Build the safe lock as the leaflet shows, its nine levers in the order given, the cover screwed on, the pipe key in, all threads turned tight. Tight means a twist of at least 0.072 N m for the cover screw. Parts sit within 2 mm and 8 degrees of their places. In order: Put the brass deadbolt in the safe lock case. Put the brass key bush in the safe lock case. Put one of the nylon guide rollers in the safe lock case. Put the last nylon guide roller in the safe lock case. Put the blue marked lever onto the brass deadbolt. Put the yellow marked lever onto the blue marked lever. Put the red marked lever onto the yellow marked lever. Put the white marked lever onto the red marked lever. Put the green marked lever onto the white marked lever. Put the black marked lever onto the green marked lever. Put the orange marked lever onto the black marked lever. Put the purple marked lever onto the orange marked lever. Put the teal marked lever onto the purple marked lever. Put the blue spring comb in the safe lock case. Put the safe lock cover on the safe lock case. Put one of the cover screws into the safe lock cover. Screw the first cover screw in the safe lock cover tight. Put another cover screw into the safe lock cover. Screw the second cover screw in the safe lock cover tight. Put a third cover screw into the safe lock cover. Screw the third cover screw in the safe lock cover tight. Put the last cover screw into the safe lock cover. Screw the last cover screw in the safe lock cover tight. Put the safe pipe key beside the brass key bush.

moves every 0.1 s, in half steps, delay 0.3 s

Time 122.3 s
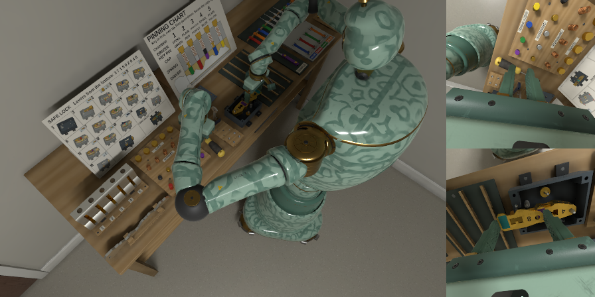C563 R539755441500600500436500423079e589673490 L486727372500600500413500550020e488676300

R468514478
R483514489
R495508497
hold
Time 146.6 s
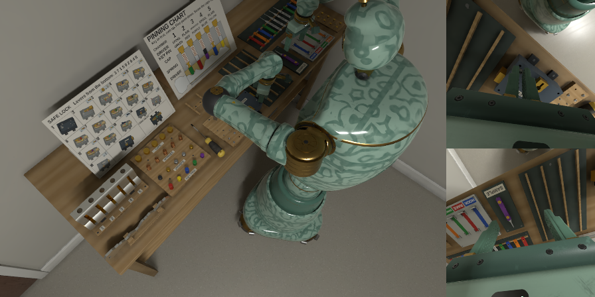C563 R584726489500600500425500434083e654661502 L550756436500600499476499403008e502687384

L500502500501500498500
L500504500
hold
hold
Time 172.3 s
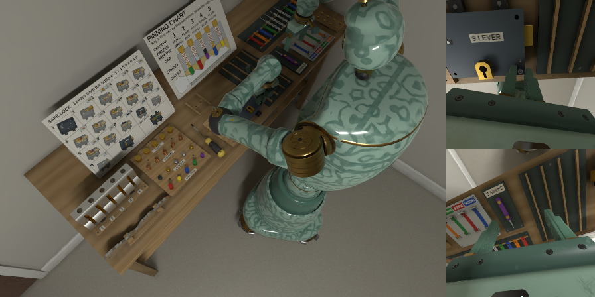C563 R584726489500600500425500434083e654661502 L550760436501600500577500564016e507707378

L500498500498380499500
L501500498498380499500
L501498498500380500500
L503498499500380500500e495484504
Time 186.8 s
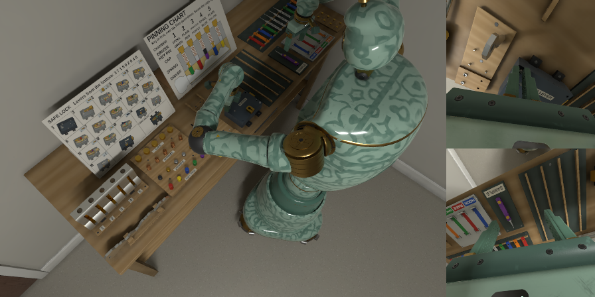C563 R584726489500600500425500434083e654661502 L515760426500600499537501593008e491702358

L501500498500620500500
L501500498500622500500
L501500498500612500500
L500500500500572500500
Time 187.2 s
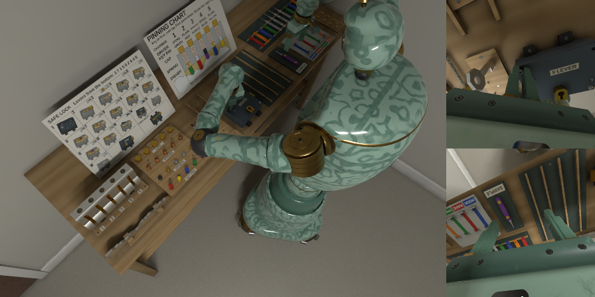C563 R584726489500600500425500434083e654661502 L515760426500600500598500519008e493705357

hold
L500500500500504500500
hold
L501500498500500500507
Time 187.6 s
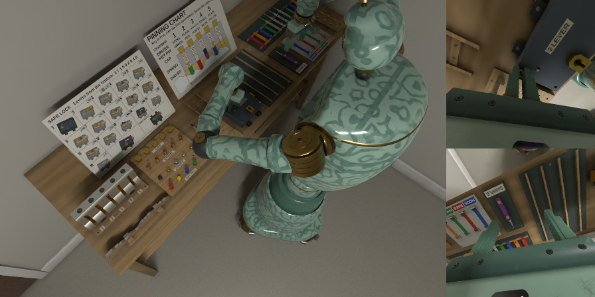C563 R584726489500600500425500434083e654661502 L515760426500600500590500456008e494708357

hold
hold
L500498500
L500498500500492500500
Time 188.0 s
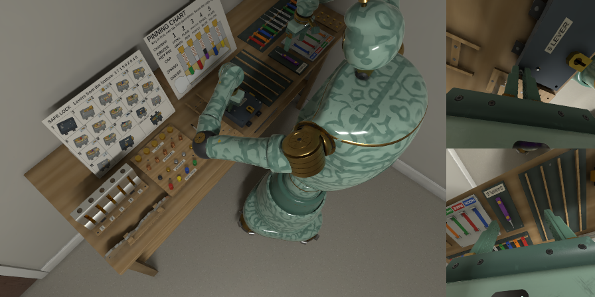C563 R584726489500600500425500434083e654661502 L515760426500600500590500456015e494708357

L500498500500450500500
L500500500500406500500e496494503
L500500500500386500500
L501498498500380500500
L501498498500380500500
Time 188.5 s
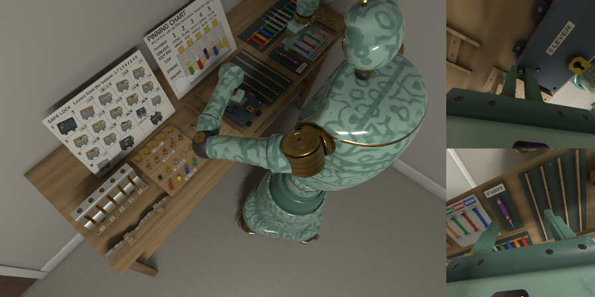C563 R584726489500600500425500434083e654661502 L515760426500600500595500469015e494707357

L501500498500380500500
L500498500500380500500
L500498500500382500500e497488501
L500498500500382500500
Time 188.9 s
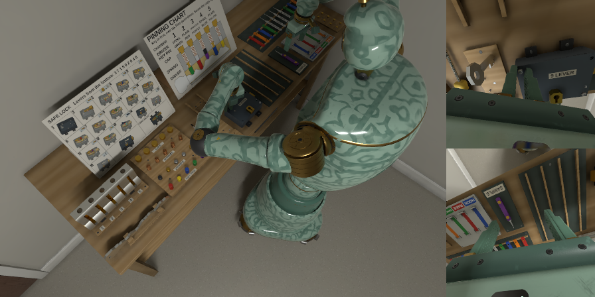C563 R584726489500600500425500434083e654661502 L515760426500600500585500552015e492704357

L501500498501380498500
L501500498500380500500
L501498498500380500500
L500498500500380500500
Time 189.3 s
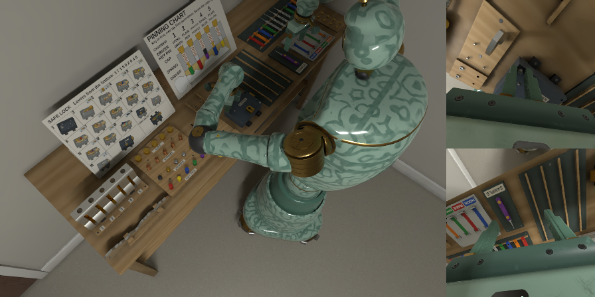C563 R584726489500600500425500434083e654660502 L515760426500600500514500599015e491701358

L500500500500380500500
L501500498498380499500
L501498498501380498500
L500498500500380500500e496490503
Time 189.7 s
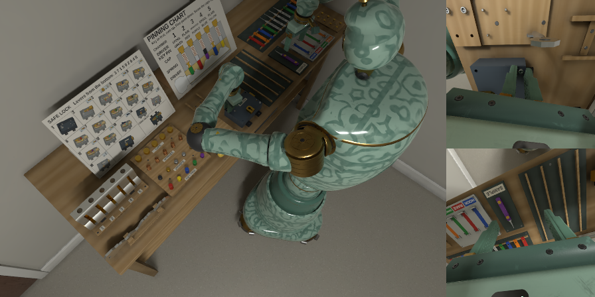C563 R584726489500600500425500434083e654660502 L515760426500600500433500574015e490698358

L500498500500380500500
L503500499500380500500
L501500498500380500500
L500498500500380500500
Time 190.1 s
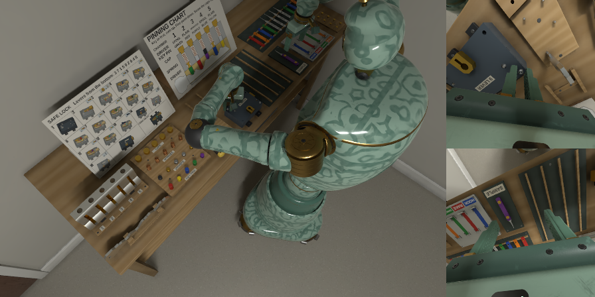C563 R584726489500600500425500434083e654660502 L515760426500600500400500495015e489694359

L500498500501380498500
L500498500501380498500
L501500498500388500500
L500498500500428500500
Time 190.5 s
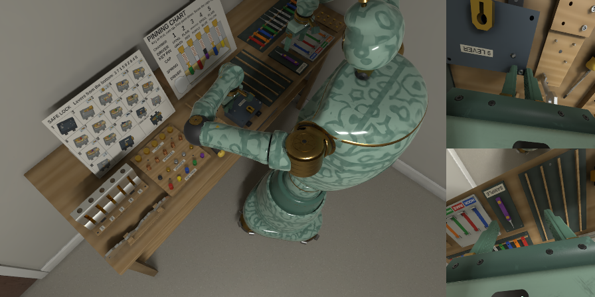C563 R584726489500600500425500434083e654661502 L515760426500600499441500419015e488691360

L503500499
L500500500500496500500
hold
L501498498500500500486
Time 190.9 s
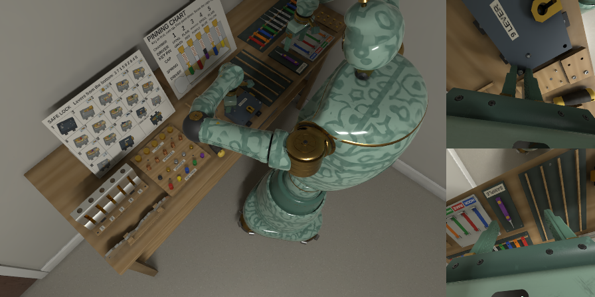C563 R584726489500600500425500434083e654661502 L515760426500600500511500401015e488687361

hold
hold
hold
L500498500500510500500
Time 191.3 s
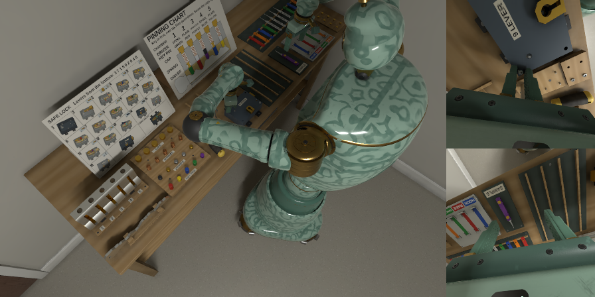C563 R584726489500600500425500434083e654661502 L515760426501600500513500401010e488687361

L500498500500550500500
L500498500500594500500
L500498500500616500500e504524493
L500498500500618500500
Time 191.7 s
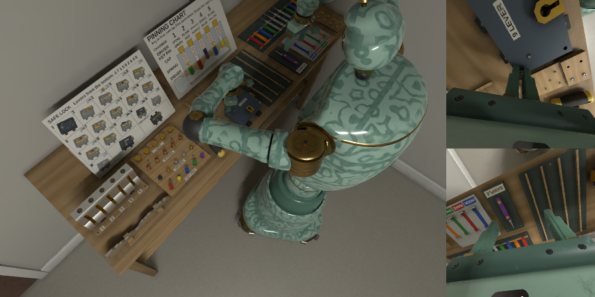C563 R584726489500600500425500434083e654661502 L515760426501600500510500401008e488687361

L500498500500620500500
L500498500500620500500
L500498500500620500500
L500498500500620500500
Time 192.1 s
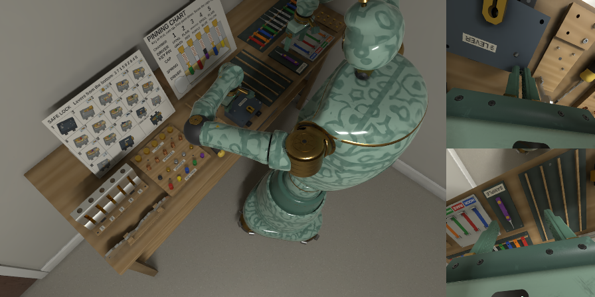C563 R584726489500600500425500434083e654661502 L515760426501600499438500422007e489691360

L500498500501618498500
L502498501501620498500
L502498501502620501500
L502498501502622501500
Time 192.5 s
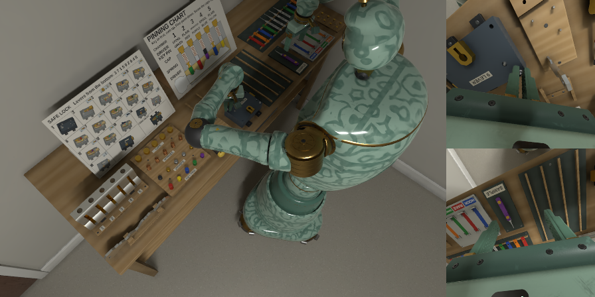C563 R584726489500600500425500434083e654661502 L515760426500600499400500499007e489694359

L502498501500622500500e507522495
L502498501500622500500
L502498501501620498500
L503498499501622498500
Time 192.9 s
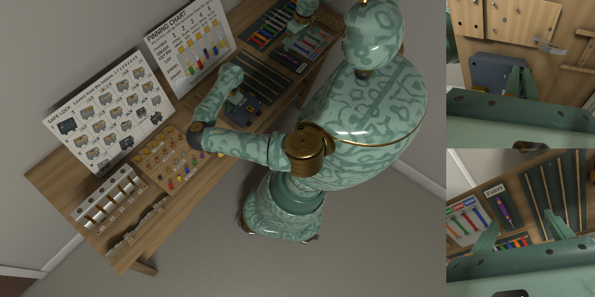C563 R583726489500600500425500434083e654661502 L515760426500600499435501576007e490698359

L503498499500620500500
L503498499500620500500
L503498499500620500500
L503500499501620498500
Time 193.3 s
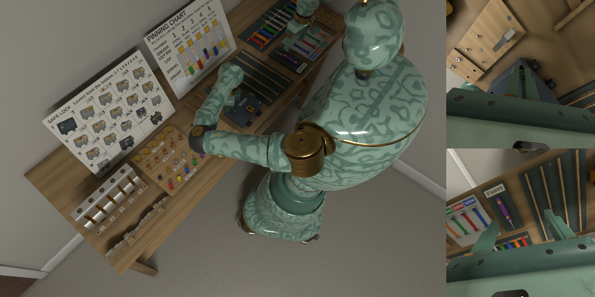C563 R584726489500600500425500434083e654660502 L515760426500600499519501598007e491702358

L503500499501620498500
L501500498500620500500e509522496
L501500498500622500500
L501500498500612500500
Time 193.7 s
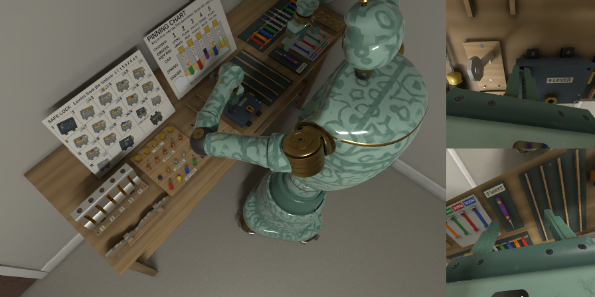C563 R584726489500600500425500434083e654660502 L515760426500600499588500547007e493704358

L501500498500570500500
L501500498500526500500
hold
hold
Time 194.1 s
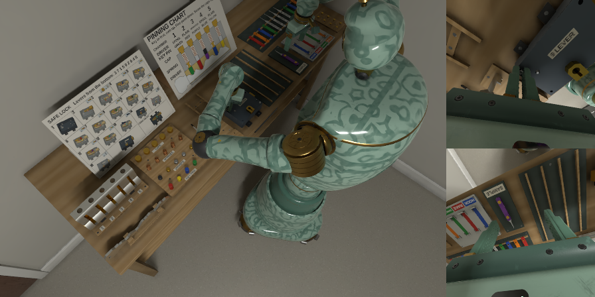C563 R584726489500600500425500434083e654661502 L515760426500600500593500463007e494708357

L501500498500500500510
L501500498500500500508
L500500500500492500500
L500498500500450500500
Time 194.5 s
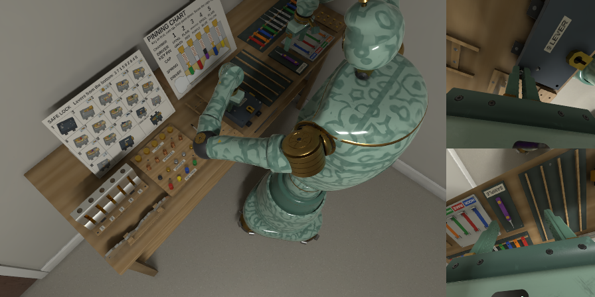C563 R584726489500600500425500434083e654661502 L515760426500600500588500453007e494708357

L500498500500406500500
L500498500500384500500
L501498498500378500500
L500498500500378500500e495490502
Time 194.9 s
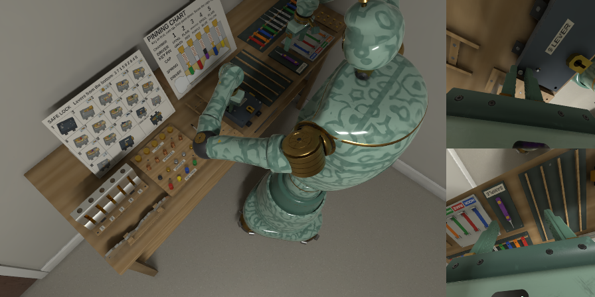C563 R584726489500600500425500434083e654661502 L515760426500600500594500466015e494708357

L501500498500380500500
L500498500500380500500
L500498500500380500500
L501500498500378500500
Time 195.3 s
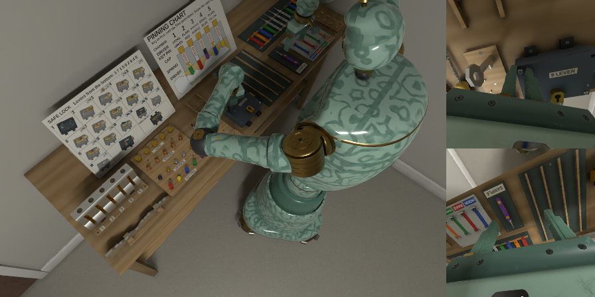C563 R584726489500600500425500434083e654661502 L515760426500600499587500549015e493705357

L499500497500378500500
L501498498500380500500
L500498500500380500500e496488503
L500498500500380500500
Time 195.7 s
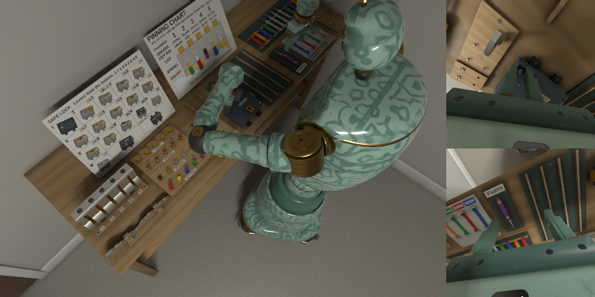C563 R584726489500600500425500434083e654661502 L515760426500600499516501599015e491701358

L500498500500380500500
L501498498500380500500
L501500498500380500500
L501500498500380500500
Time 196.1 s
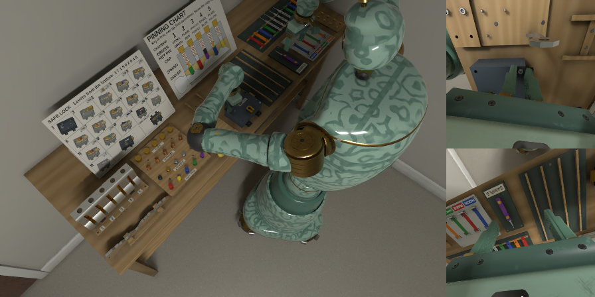C563 R584726489500600500425500434083e654661502 L515760426500600500433500575015e490698359

L500500500501382498500
L500498500501380498500
L500498500500380500500e498488504
L503498499500380500500
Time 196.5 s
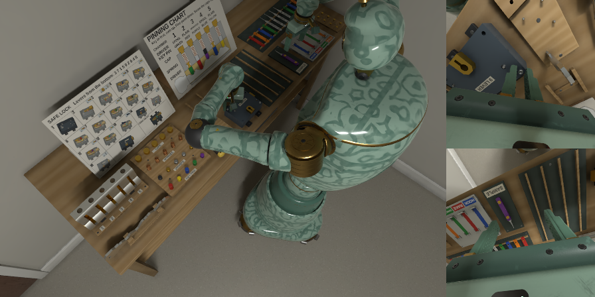C563 R584726489500600500425500434083e654661502 L515760426500600499400500496015e489694359

L501500498500380500500
L500500500500380500500
L500498500500388500500
L501498498500430500500
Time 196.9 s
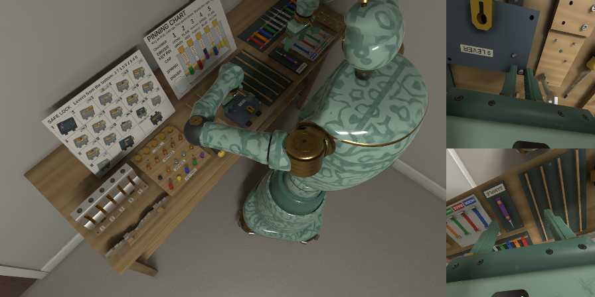C563 R584726489500600500425500434083e654661502 L515760426500600500440500420015e488691360

L501500498501474498500
hold
hold
L500498500500502500485
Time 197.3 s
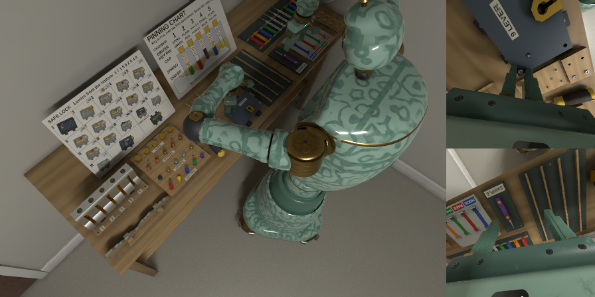C563 R584726489500600500425500434083e654661502 L515760426500600499510499401015e488688361

hold
hold
hold
L501498498500508500500
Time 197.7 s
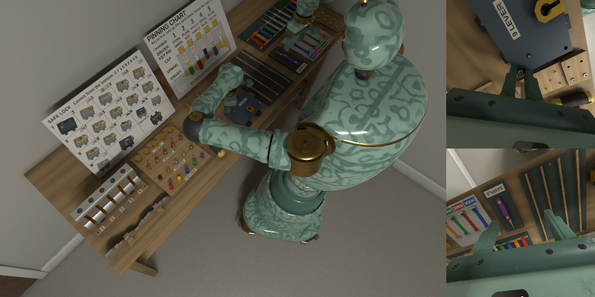C563 R584726489500600500425500434083e654661502 L515760426501600500512500401009e488688361

L503498499499548502500
L502498501499594502500
L502498501500616500500
L502498501501620498500
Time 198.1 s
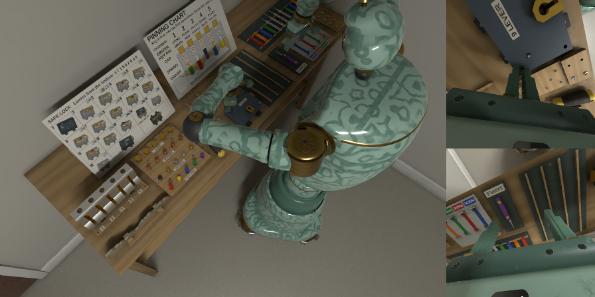C563 R584726489500600500425500434083e654661502 L515760426501600500506500400008e488688361

L500498500501620498500e504524493
L500498500500618500500
L500498500500620500500
L500498500500620500500
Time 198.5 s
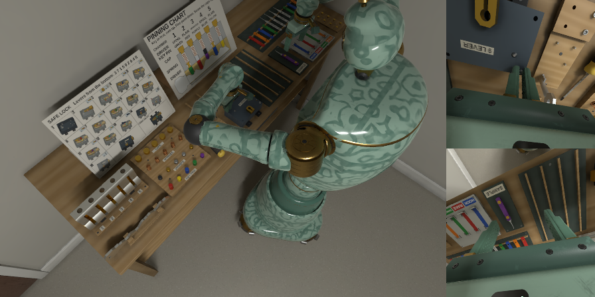C563 R583726489500600500425500434083e654661502 L515760426501600499429500430008e488691360

L500498500500620500500
L500498500500620500500
L500498500500620500500
L500498500500622500500
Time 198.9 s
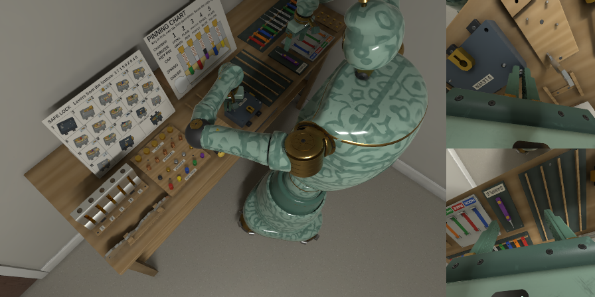C563 R584726489500600500425500434083e654661502 L515760426501600499401501510008e489695359

L500498500500620500500e506522494
L500498500503620499500
L502498501503620499500
L502498501500620500500
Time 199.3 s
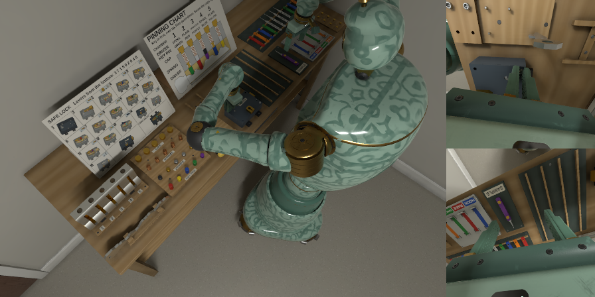C563 R584726489500600500425500434083e654661502 L515760426500600499445501584008e490698359

L502500501500620500500
L502500501500620500500
L500500500502620501500
L502500501503620499500
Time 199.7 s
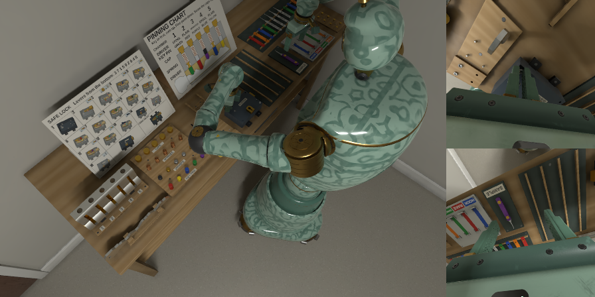C563 R584726489500600500425500434083e654661502 L515760426500600499531501595008e491702358

L502500501501620498500e509520496
L502500501500620500500
L502500501500620500500
L502500501500612500500
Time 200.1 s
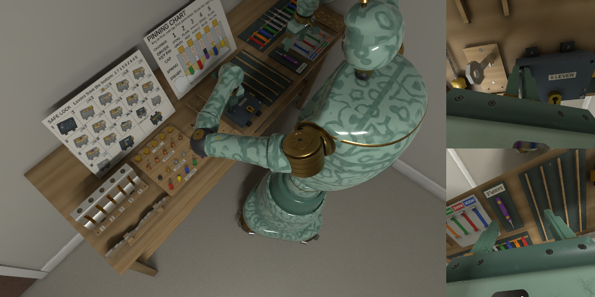C563 R584726489500600500425500434083e654661502 L515760426500600500593500537008e493705357

L502500501500572500500
L502500501501526498500
hold
L502500501500500500500
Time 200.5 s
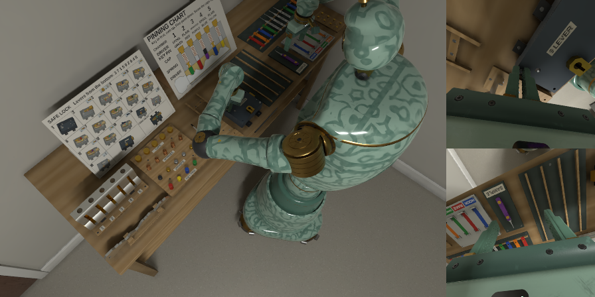C563 R584726489500600500425500434083e654661502 L515760426500600499590500457008e494708357

hold
L502500501500500500510
L502500501500500500508
hold
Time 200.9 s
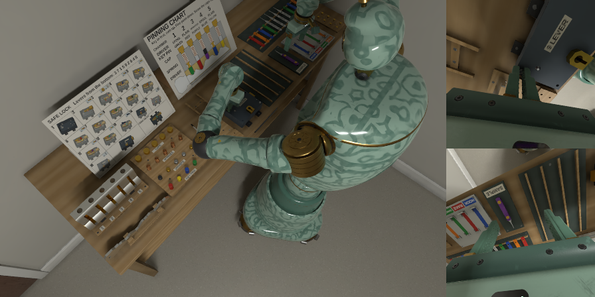C563 R584726489500600500425500434083e654661502 L515760426500600499588500452008e494708357

hold
hold
hold
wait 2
L501498498502490501500
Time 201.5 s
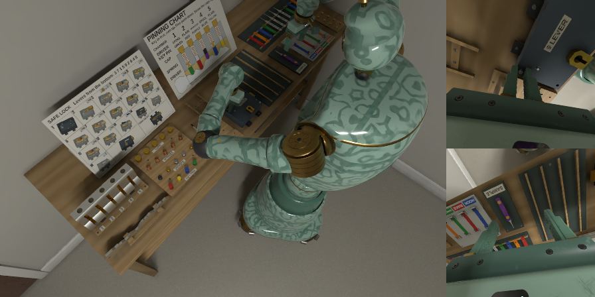C563 R584726489500600500425500434083e654661502 L515760426500600499588500452016e494708357

L501498498502450501500
L500498500500406500500e496494498
L500500500501384498500
L501500498500380500500
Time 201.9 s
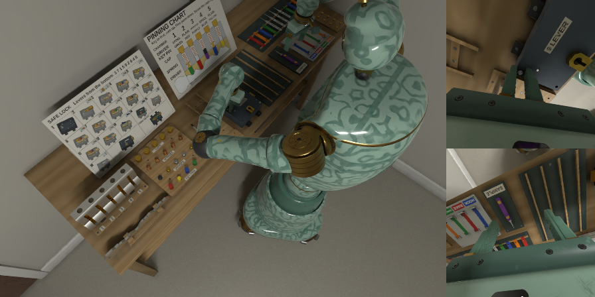C563 R584726489500600500425500434083e654661502 L515760426500600500591500458016e494708357

L499498497500380500500
L500498500500378500500
L500500500500378500500
L500498500500380500500
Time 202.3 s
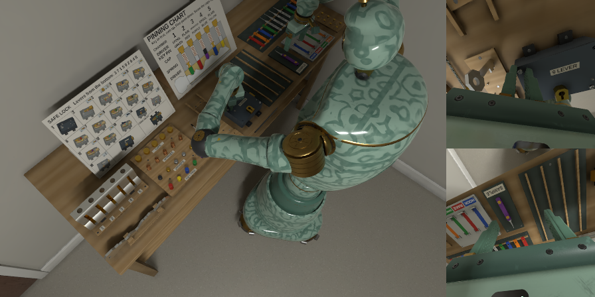C563 R584726489500600500425500434083e654661502 L515760426500600500592500539016e493706357

L501498498500380500500
L501498498500380500500e496488503
L501500498500380500500
L500500500500380500500
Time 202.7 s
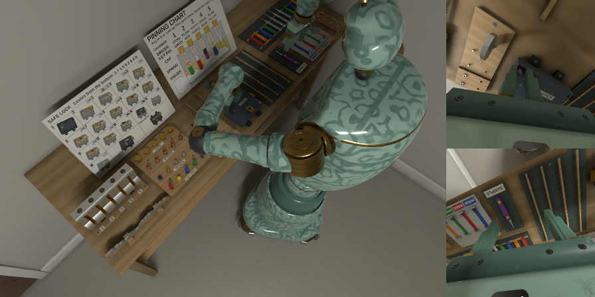C563 R584726489500600500425500434083e654661502 L515760426500600500527500596016e492702358

L500498500500380500500
L501498498500378500500
L501498498500380500500
L501500498500380500500
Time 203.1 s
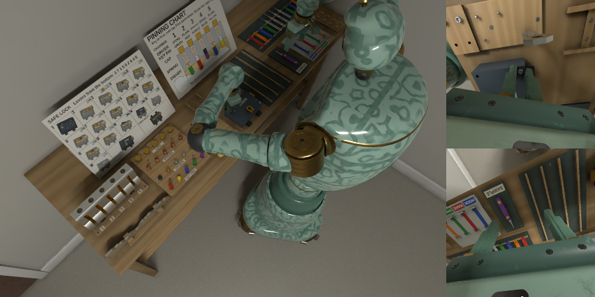C563 R584726489500600500425500434083e654660502 L515760426500600500443500582016e491699358

L500500500500380500500
L500498500501380498500e496490503
L500498500501382498500
L501500498500380500500
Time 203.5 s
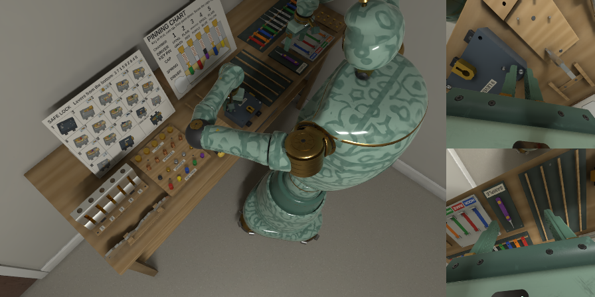C563 R584726489500600500425500434083e654660502 L515760426500600499400500507016e489695359

L500498500500380500500
L500498500500380500500
L500498500500380500500
L501500498500388500500
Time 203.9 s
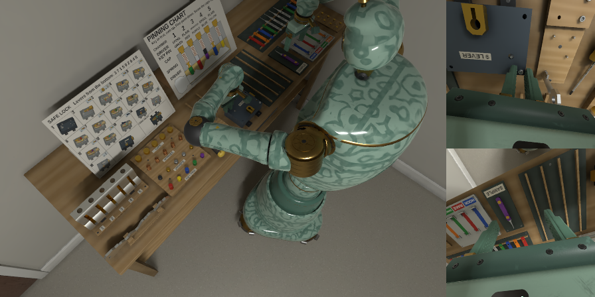C563 R584726489500600500425500434083e654661502 L515760426500600499432500427016e489692360

L501500498500430500500
L503500499500474500500
L502498501500496500500
L500498500
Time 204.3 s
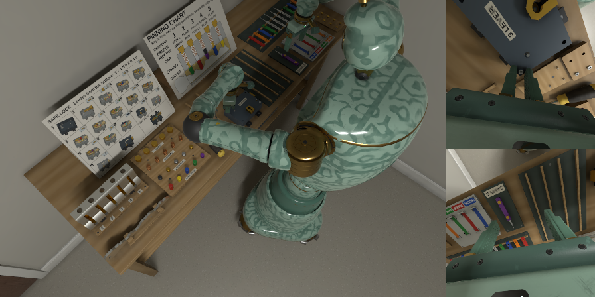C563 R584726489500600500425500434083e654661502 L515760426500600499507499400016e488688361

L500498500500500500485
hold
hold
hold
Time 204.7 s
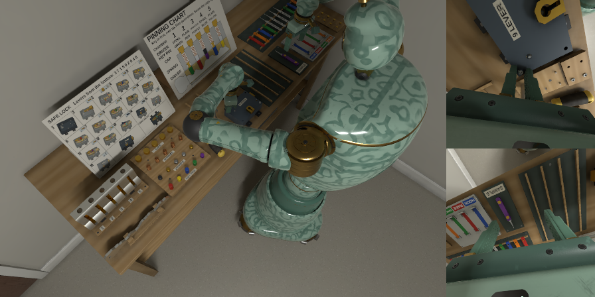C563 R584726489500600500425500434083e654661502 L515760426500600499512499401016e488687362

L500500500500508500500
L500500500500550500500
L500500500501594498500
L500500500501616498500e503524490
L500500500500620500500
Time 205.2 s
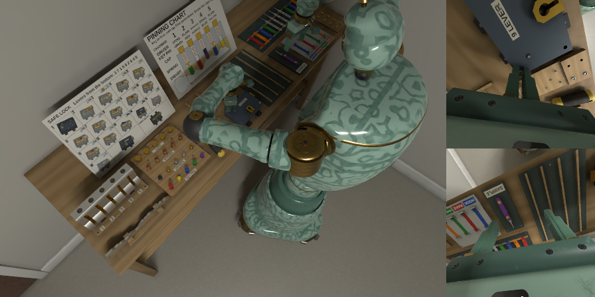C563 R584726489500600500425500434083e654661502 L515760426500600499506499400008e488687361

L500500500502620501500
L500500500502618501500
L500500500500620500500
L500498500500620500500
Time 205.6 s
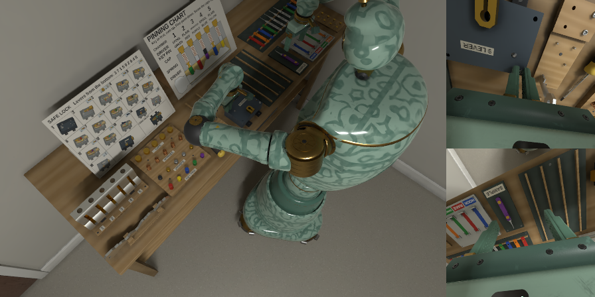C563 R584726489500600500425500434083e654661502 L515760426501600499429500429008e489691360

L500500500500620500500
L500500500500622500500e506522497
L500500500502620501500
L502498501502620501500
